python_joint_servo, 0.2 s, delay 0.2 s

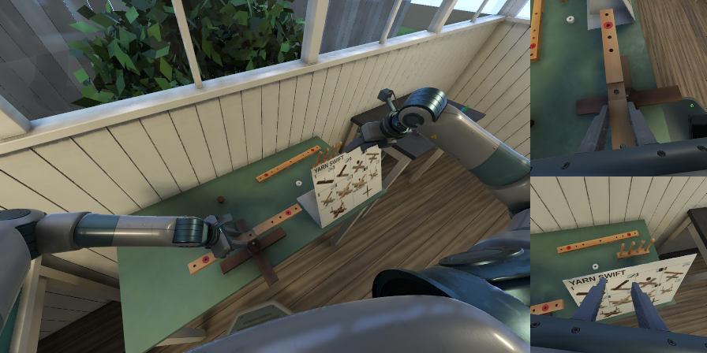R joints 15 70 -3 128 -119 90 41, 534 -479 360, 49 -5 -87, -9 -100 0, 50. L joints 66 32 -110 124 -143 51 34, 417 -9 113, 13 -48 -87, -96 -27 0, 36. Torso joints 885. Base. Head -16 50. Camera 130 -23 806, 62 -18 -76, -27 -96 0
right.servo_j([0.264, 1.224, -0.054, 2.238, -2.071, 1.566, 0.715])
right.gripper.move(0.050)
left.servo_j([1.155, 0.552, -1.924, 2.170, -2.497, 0.885, 0.596])
left.gripper.move(0.036)
torso.move(0.885)
base.move(0.000, 0.000, 0.000)
head.move(-0.277, 0.864)

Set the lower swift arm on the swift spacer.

right.servo_j([0.264, 1.223, -0.055, 2.237, -2.073, 1.565, 0.714])
left.servo_j([1.097, 0.542, -1.918, 2.198, -2.572, 0.934, 0.640])
left.gripper.move(0.025)
